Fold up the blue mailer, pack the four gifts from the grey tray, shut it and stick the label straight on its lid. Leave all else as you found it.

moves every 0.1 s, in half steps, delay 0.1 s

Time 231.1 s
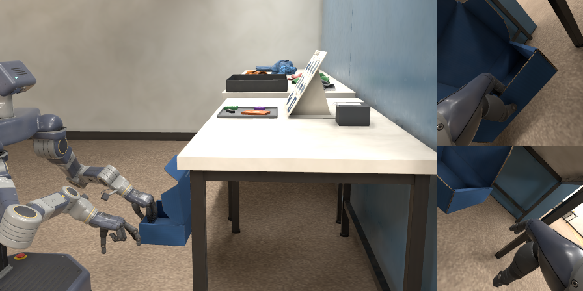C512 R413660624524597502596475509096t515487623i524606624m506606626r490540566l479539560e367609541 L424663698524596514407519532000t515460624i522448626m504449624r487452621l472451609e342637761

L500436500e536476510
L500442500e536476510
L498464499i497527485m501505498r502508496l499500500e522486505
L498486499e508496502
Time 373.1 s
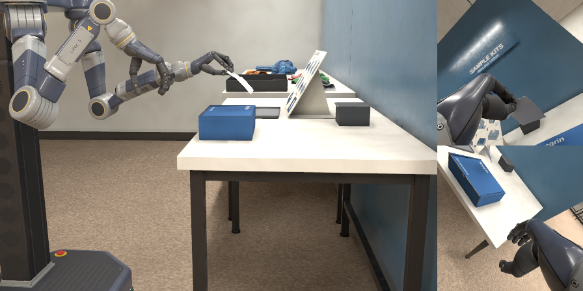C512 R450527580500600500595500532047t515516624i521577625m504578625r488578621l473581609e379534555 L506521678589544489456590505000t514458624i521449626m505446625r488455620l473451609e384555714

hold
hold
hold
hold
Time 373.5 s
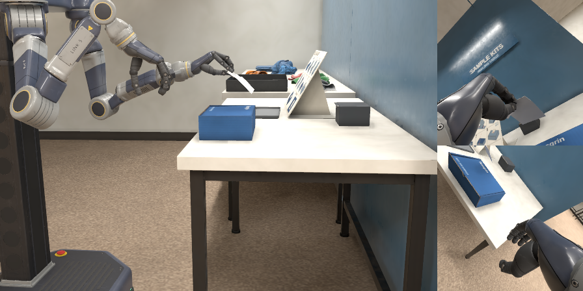C512 R449527580500600500595500532047t515516624i521577625m504578625r488578621l473581609e379534555 L505520678589544489457590505000t514458624i521449626m505446625r488455620l473451609e384555714

hold
Lt504482493i499515494
hold
Rt509505501i501508500m500502500
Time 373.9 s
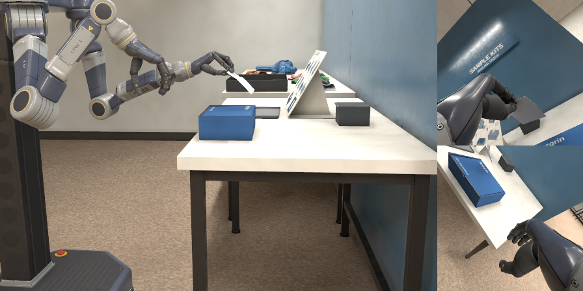C512 R450527580500600500595500532047t515516624i521577625m504578625r488578621l473581609e379534555 L505520678589544489457590505000t515459624i526452625m505446625r488455620l473451609e384555714

Rt537523496i502524498m500517502r499509501l499502500 Lt504480492i494511495m500507496
Rt552545481i504547487m500542499r498527500l496510498
Rt544563463i505551479m500561485r497545492l492525490
Rt509567454i504538478m501551480r496551481l490534482
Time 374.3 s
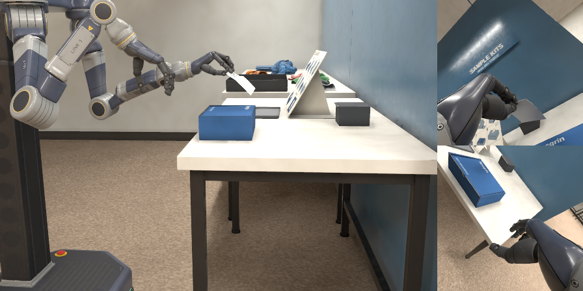C512 R450527580500600500595500532049t568556609i524621615m504618625r486604622l469591607e379534555 L505520678589544489457590505000t514459624i524451625m505445625r488455620l473451609e384555714

Rt487549464r497534482l492527483
Rt488523482i501507494m500511491r498517488
Rt492508494i500505494m500508493r499508492l498509492 Lt506480492i495513494m500508496
R499500502t496503498m500506494r499507493l499505495 L498498499
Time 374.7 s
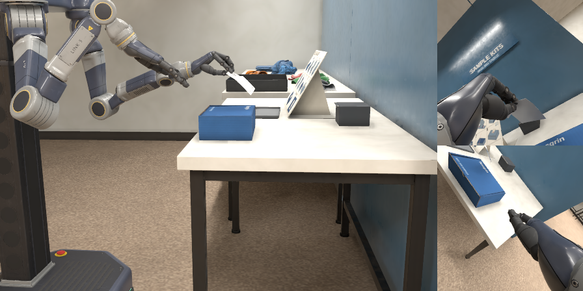C512 R450527580500600500595500532028t559602574i527641600m504649606r483640603l461619589e379534555 L505520678589544489457590505000t514458624i523450625m505445625r488455620l473451609e384555714

R516508513500488500500t496502500l499504496 L492500471
R540518528500474500500 L484500435500498500500t508480492i501513495m500506497
R552524534500468500500m500501499r500501499 L482500414
R556526536500468500500 L483500412500498500500
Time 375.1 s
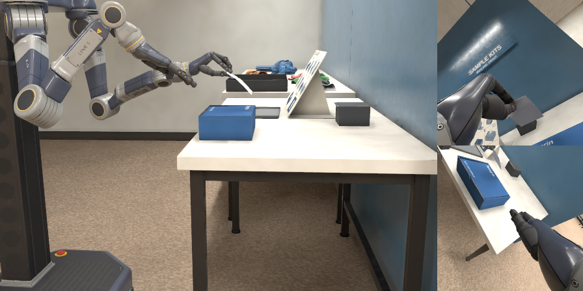C512 R457530585500600500589500546029t556604574i526643597m504653602r482645598l460623585e383533556 L503521666589544489456590505000t515458624i518449626m505447624r488455620l473451609e386554712

R557526539500468500500 L485526434500498500500
R558526539501468498500 L488552458t505481492i501515494
R560524540499468497500 L492546480
R562524541499466497500 L496518495
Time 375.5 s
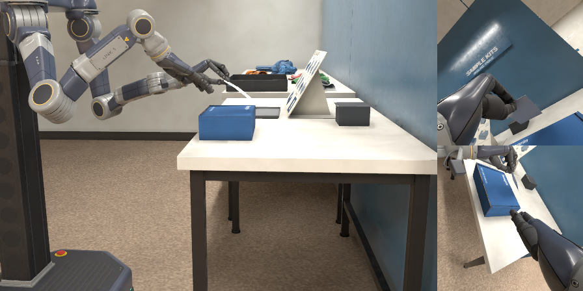C512 R470536593499600500575500566029t556604574i526643597m504653602r482645597l460623585e393530558 L501528655589544490456590505000t515459624i517449625m505448624r488455620l473451609e387554710

R564524542501466498500
R564526542501468498500 Lm500503498
R565526545501468498500
R566524546501468498500
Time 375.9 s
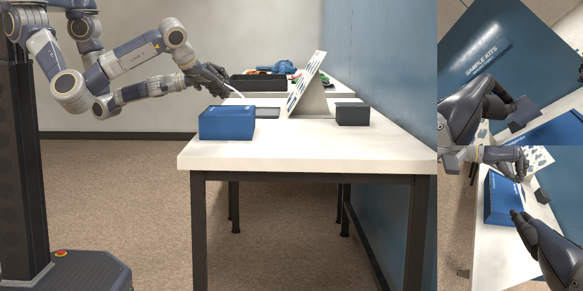C512 R484542602499600500555500583029t556604574i526643597m504653602r482645597l460623585e405523563 L501529655589544490456590505000t515459624i517449625m504448624r488455620l473451609e386554710

R568524547499468497500
R566524546499468497500
R544516532501480498500 Lt504480492i503515494m500503499
R516504513500492500500
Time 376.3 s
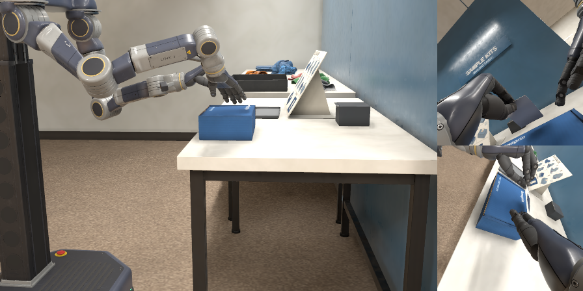C512 R498547611500600500536500593029t556604574i526643597m504653602r482645597l460623585e419514572 L501529655589544490456590505000t515459624i519449626m504448624r488455620l473451609e386554710

hold
R496498500 Lt500480491i496511495m500505497
hold
Lt498485494i495507497m500505497r500499501
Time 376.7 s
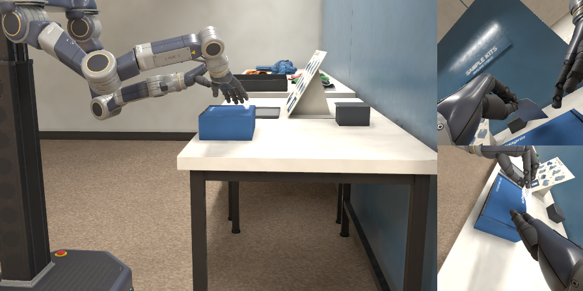C512 R498547611500600500536500593029t556604574i526643597m504653602r482645597l460623585e419514573 L501529655589544490456590505000t517458624i523449626m504446625r488455620l473451609e386554710

Lt499488495i497509496m501505498
L500500500t499488496i497511496m501504498
L500500500i498511496
hold
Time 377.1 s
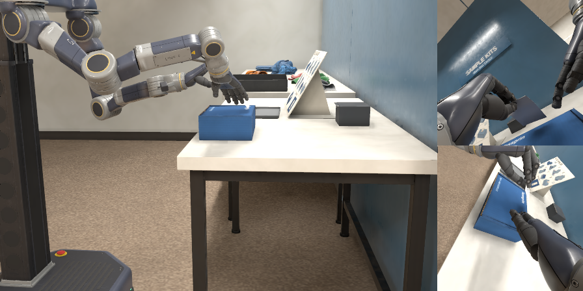C512 R498547611500600500536500593029t556604574i526643597m504653602r482645597l460623585e419514573 L501529655589544490456590505000t515459624i521449626m504446624r488454621l473451609e387554710

Lt501486495r500501500
hold
L496504503t502484494m500505498
L494516503
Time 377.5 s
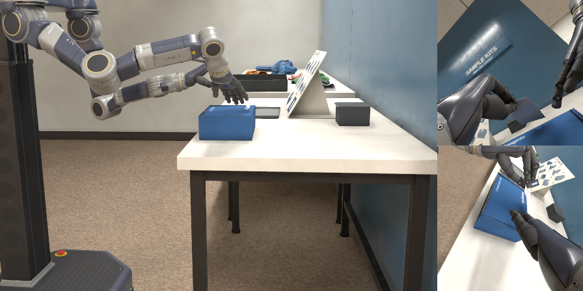C512 R498547611500600500536500593029t556604574i526643597m504653602r482645597l460623585e419514573 L501529655589544490456590505000t515459625i521450626m504446624r488455621l473451609e386554710

L489526503i499511496
L481528501501500498500t501483494
L476526503t501483493i498511496
L476526503t501482493
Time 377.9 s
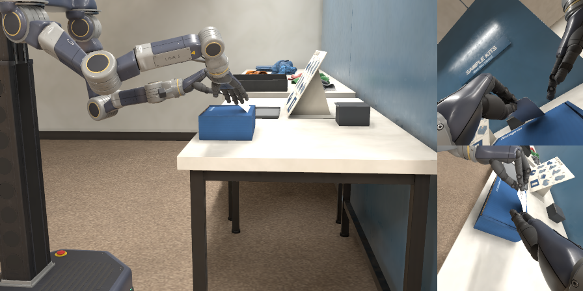C512 R498547611500600500536500593029t556604574i526643597m504653602r482645597l460623585e419514573 L498536656590543490457590505000t516459625i523450626m504446625r488455621l473451609e381555711

L478526502r500500499
L480528503i498512495
L480530503t502481492i499512495
L483532502m500506497
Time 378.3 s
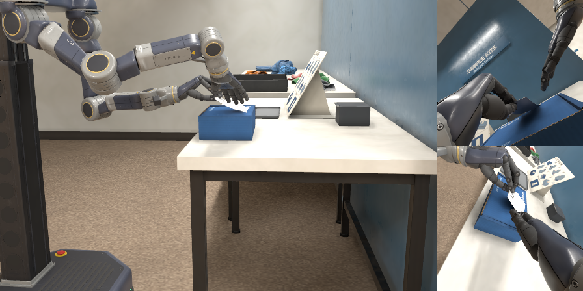C512 R498547611500600500536500593029t556604574i526643597m504653602r482645597l460623585e419514573 L494542656590543490457590505000t514459624i520450625m504446625r488455620l473451609e376556711

L487526502
L493514501t502479491
hold
hold
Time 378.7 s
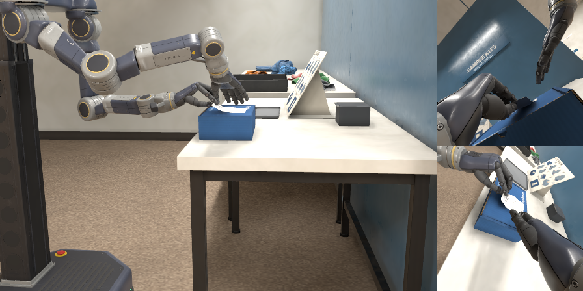C512 R498547611500600500536500593029t556604574i526643597m504653602r482645597l460623585e419514573 L492546656590543490457590505000t515458624i522449626m503446625r488455620l473451609e374556711

R506508532 L499496497499494502500t502481492i498513495m501506497
R513518561501502498500e515498528 L497496494499490502500
R511514548
L497500501500496500500
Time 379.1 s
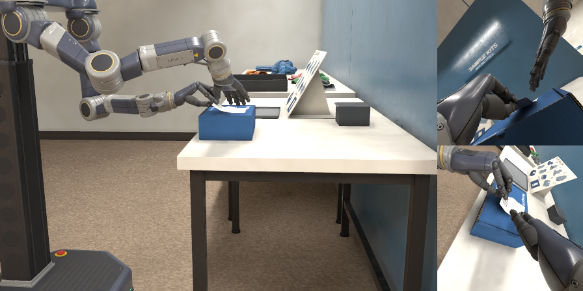C512 R500550620500600500537500593029t556604574i526643597m504653602r482645597l460623585e421514576 L492545655590544494456590503000t516459624i523450626m504446625r488455620l473451609e376556711

hold
hold
hold
hold
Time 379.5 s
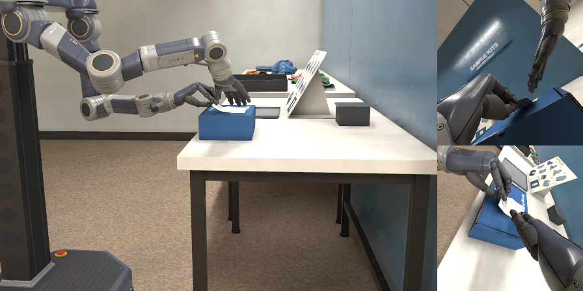C512 R500550620500600500537499593029t556604574i526643597m504653602r482645597l460623585e421514576 L492545655590544495456590502000t516459624i523450626m504446625r488455620l473451609e376556711

R498508542
R498518573
R496524555
R496524516498500499500
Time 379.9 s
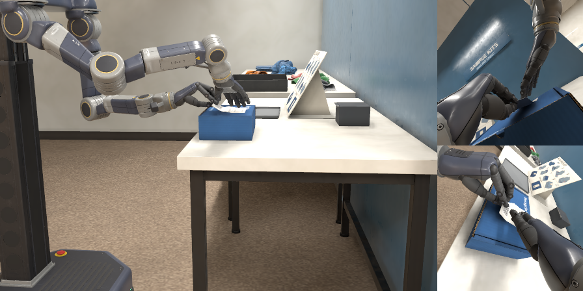C512 R500553630500600500537500593029t556604574i526643597m504653602r482645597l460623585e422515581 L492545656590544495456590502000t516459624i523450626m504446625r488455620l473451609e376556711

R496526495
R497522489
R497516492i500499501
Ri500499502
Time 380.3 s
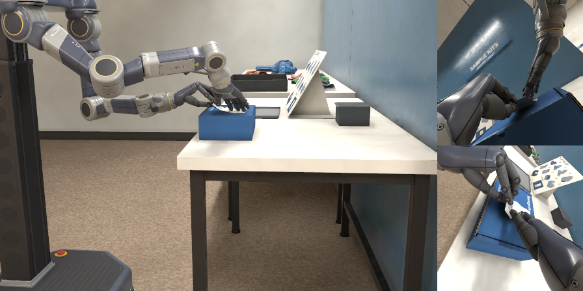C512 R500557629501600501536498593032t556604574i527644595m506657597r482645597l460623585e420517581 L492545655590544495456590502000t516459624i523450626m504447624r488455620l473451609e376555711

Ri500499502m498496505
Rm498495506
Ri500498503
Rm498494507
Ri501499502m497493508 Lt500485494i497510496m500504498
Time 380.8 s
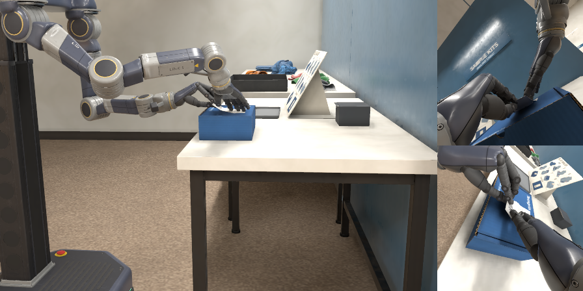C512 R500557629502600502536498593032t556604574i527645595m506657598r482645597l460623585e420518581 L492545655590544495456590502000t516459624i523450626m504447624r488455620l473451609e376556711

Ri501498502m497492509 Lt500495498i499503499m500501499
Rm497492509 Lt500501500i500499500m500499500r500499500l500499500
Rm497492509 Lt500502500i501497501m500497500r500498500l500497500
Ri500498502m497491509 Lt500502499i501496501m500496500r500496500l500496500
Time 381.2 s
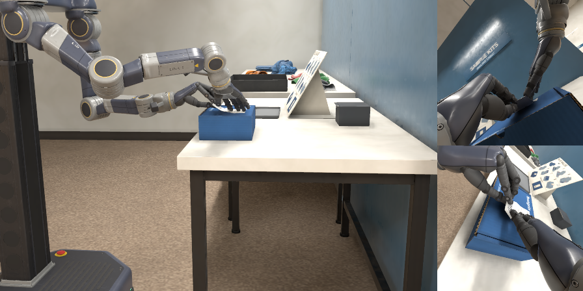C512 R500557629502600502536497593030t556604574i527643598m505655600r482645597l460623585e420518581 L492545655590544495456590502000t516461625i523450626m504447624r488454620l473451609e376556711

Ri500499500m497491509 Lt500503499i501494501m500495500r500495500l500495500
R496510495m497491509 Lt500508499i500487500m500492501r500491500l500488500
Ri501500499m498492509 Lt499508500i499492499m500495501r500487501l500488500
Ri501500498m498491509 Lt499507500i499491499l499491500
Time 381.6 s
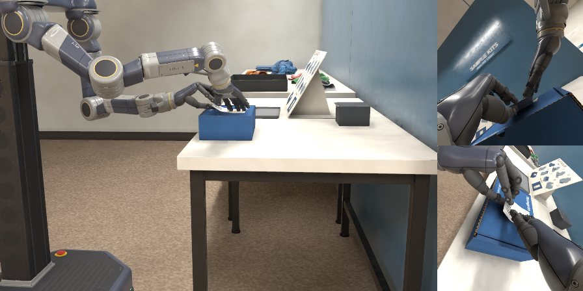C512 R500557629502600503536497593029t556604574i526642599m504654601r482645597l460623585e420518581 L492545656590544495456590502012t516468624i523443627m504440625r488447620l473442609e376556711

Ri501500498 Li498496499r500493501l500496500
Ri501501497m498491510
Ri501502496m498491510 Lt499499499i499500500
Ri501503495 Lt499498499
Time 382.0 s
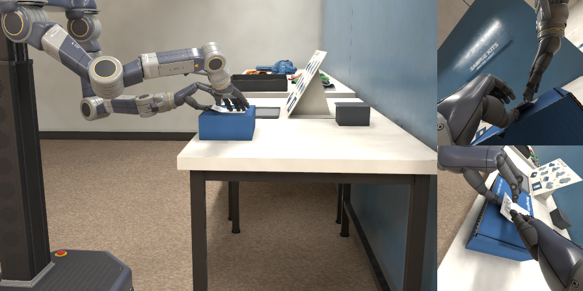C512 R500557629502600503536497593029t556604574i527642599m504654601r482645597l460623585e420518581 L492545655590544495456590502021t515473624i521438625m504438625r488438621l473435609e376556711

Ri501503494m498490510 Lt499497499
Ri501504493 Lt499497500
Ri501504492m498490511
Rm498489511 Lt500498500
